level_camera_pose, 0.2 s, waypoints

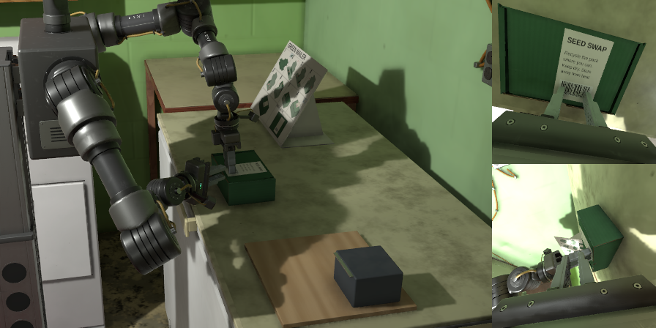R -58 753 1679, 61 9 78, -11 99 -3, 16. L -34 789 1805, 7 100 2, 26 0 -97, 36. Base. Camera 870, 1 40 92, 100 -1 0
R485688670561509578489599497016 L491697701507600502526500403036 B500500500

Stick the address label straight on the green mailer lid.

R489686667561509578489599497054 L493686703507600502526500403076
